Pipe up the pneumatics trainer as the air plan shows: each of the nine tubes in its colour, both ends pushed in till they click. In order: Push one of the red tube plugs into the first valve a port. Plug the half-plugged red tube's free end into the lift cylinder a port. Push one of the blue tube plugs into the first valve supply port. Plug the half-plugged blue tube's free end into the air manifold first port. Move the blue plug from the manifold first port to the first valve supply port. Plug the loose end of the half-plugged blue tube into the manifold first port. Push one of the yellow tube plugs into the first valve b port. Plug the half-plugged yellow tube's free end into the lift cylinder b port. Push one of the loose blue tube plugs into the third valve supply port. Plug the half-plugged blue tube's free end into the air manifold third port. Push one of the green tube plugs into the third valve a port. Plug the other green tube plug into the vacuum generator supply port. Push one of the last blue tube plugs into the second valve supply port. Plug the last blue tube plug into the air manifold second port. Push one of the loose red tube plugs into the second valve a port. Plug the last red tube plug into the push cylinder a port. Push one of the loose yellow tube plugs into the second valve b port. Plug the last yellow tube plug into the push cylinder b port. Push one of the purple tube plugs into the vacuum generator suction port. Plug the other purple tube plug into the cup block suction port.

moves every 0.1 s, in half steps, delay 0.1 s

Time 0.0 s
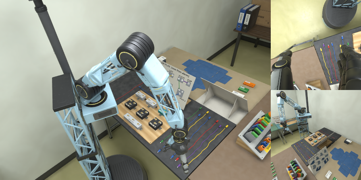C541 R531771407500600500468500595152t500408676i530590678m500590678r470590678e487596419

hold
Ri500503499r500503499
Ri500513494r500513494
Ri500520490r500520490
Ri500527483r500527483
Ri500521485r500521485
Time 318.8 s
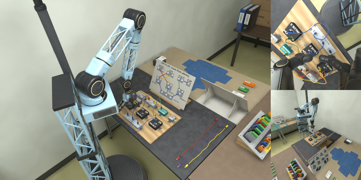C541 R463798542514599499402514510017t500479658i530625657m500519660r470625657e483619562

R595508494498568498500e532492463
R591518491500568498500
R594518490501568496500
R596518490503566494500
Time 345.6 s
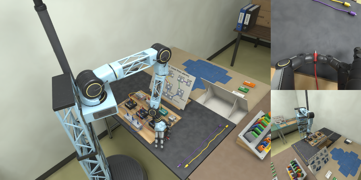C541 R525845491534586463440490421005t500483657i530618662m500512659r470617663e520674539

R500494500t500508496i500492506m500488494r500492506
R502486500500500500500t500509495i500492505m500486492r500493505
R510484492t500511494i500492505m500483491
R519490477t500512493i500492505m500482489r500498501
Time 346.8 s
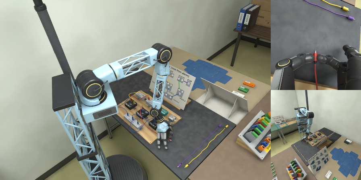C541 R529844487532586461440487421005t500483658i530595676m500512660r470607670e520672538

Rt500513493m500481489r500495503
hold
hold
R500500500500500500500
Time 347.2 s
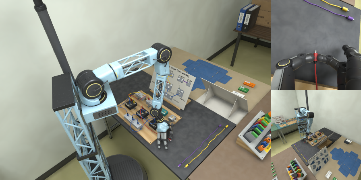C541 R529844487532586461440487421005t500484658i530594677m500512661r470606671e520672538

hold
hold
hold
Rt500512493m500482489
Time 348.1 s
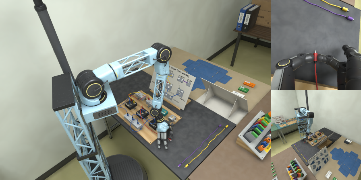C541 R529844487532586460440486421006t500483659i530594677m500513661r470607671e520672538

Rt500498500m500502500r500495503
Rt500495500i500504498m500506500r500503498
Rt500494499i500517491m500507499r500508494
Ri500520488r500514489
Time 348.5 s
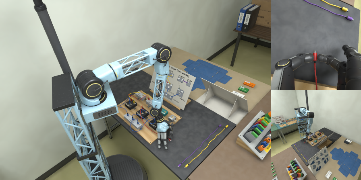C541 R529844487531586460440486421013t500480658i530597676m500517661r470605672e520672538

Rt500498500i500520487r500520484
Ri500513490r500519484
Ri500509492r500510492
R500500500502500498500i500504496r500503497
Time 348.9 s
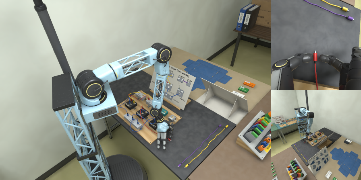C541 R529844487532586461440486421020t500477658i530620661m500521660r470618663e520672538

R500502500503500496500i500503497r500504497
R498498500503500494500i500506494r500505496
R497490504r500505496
R497482506r500504496
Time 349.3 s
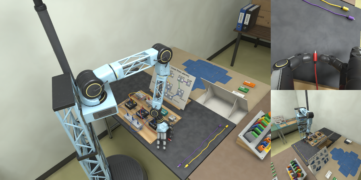C541 R528844487534586462439489421020t500477658i530618663m500521660r470622659e521672535

R497478504
R498482502r500502498
Rr500504496
hold
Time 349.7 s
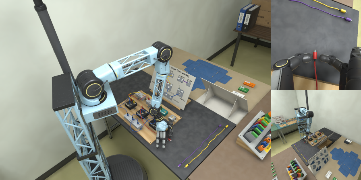C541 R528840488534586462439489421020t500477658i530619662m500521660r470622660e521668536

hold
Rr500503497
R500496500498498500500t500501499m500499499
R498494502496498497500t500503498i500504497m500496498r500501499
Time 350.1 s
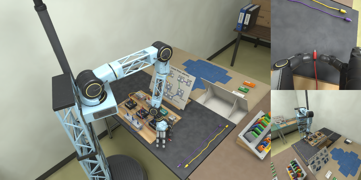C541 R528840488534586462439489421020t500477658i530619662m500521660r470621660e521668536

R493496507492496490500t500501500i500506495m500499500r500503497
R488502510487496485500t500502499i500504496m500497499r500503498
R486506509483496482500t500503499i500497502m500495498r500499501
R490506510481496482500t500500501i500502498m500501501r500504496
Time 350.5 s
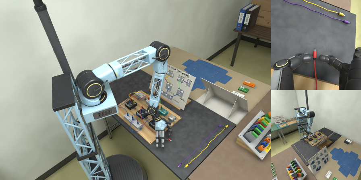C541 R527839489540582459441488420016t500479657i530623659m500518659r470621661e517672543

R491506506487496485500m500502502
R495506505492496490500t500499501
R498504502495498495500r500505496e481518523
Rr500503497
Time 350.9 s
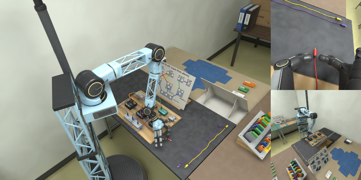C541 R525840490549573452442487420016t500479658i530625657m500518660r470621660e509681554

Rr500503497
hold
hold
R500500498
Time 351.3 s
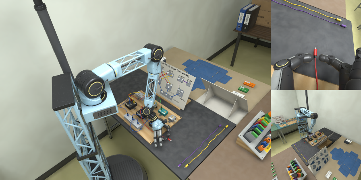C541 R525840490549572452442486420016t500479658i530625657m500518660r470624657e508681555

R503502496
R505504493
R508506491
R505506493
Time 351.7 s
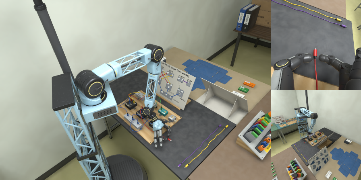C541 R526841490549572452442486420016t500479658i530625657m500518660r470625657e509681554

R505506495
R505508495
R503508494
R501510496
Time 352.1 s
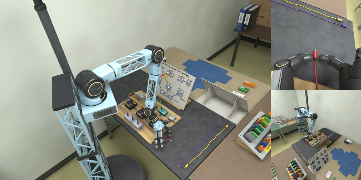C541 R527842489549572452442486420016t500479658i530625657m500518660r470625657e510683553

R500510498
R500510500
R502510500
R500500500
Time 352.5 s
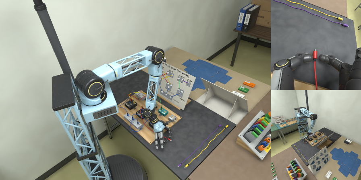C541 R527844488549572452442486420016t500479658i530625657m500518660r470625657e510685553

hold
hold
hold
hold
hold
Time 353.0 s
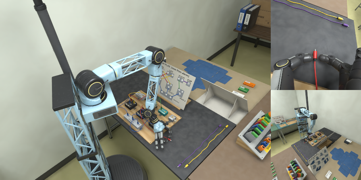C541 R527844488549572452442486420015t500479658i530625657m500518660r470625657e510685553

Rm500499500
R500500500500502500500t500504500m500496500
Rm500495500
Rt500504500m500495500
Rt500504500m500495500
Rm500495500
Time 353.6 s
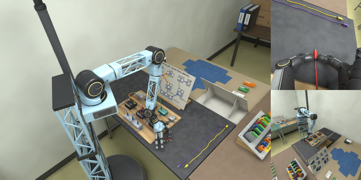C541 R527844488549572451441486420007t500483658i530625657m500514660r470625657e510685553

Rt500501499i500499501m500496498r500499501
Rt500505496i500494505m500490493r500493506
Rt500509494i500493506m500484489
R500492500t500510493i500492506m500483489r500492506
